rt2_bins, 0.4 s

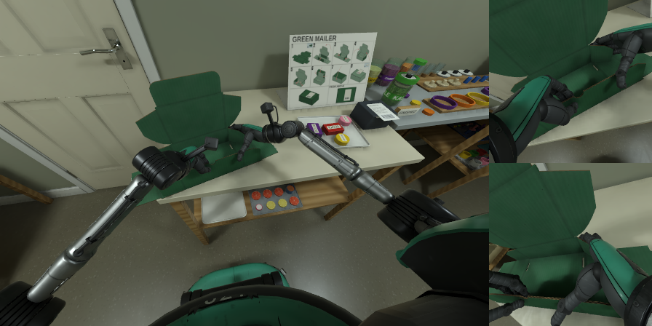R 537 -53 52, -17 81 -56, 98 10 -16, 96, tips 15 -36 106, 21 130 107, 4 130 108, -13 131 104, -30 125 84. L 444 35 53, 3 -34 -94, -99 -16 3, 0, tips 22 -47 120, 22 -61 126, 4 -59 125, -13 -57 122, -27 -56 110. Base. Head -11 45. Camera 137 -16 476, 59 -14 -79, -19 -98 3

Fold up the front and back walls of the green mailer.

0 128 128 128 128 128 128 0 128 128 128 128 128 128 128 128 128 129 128 128 128 129 127 127 128 131 128 128 128 216 126 138 130 128 121 128 128 121 128 128 121 128 128 121 128 128 128 128 128 128
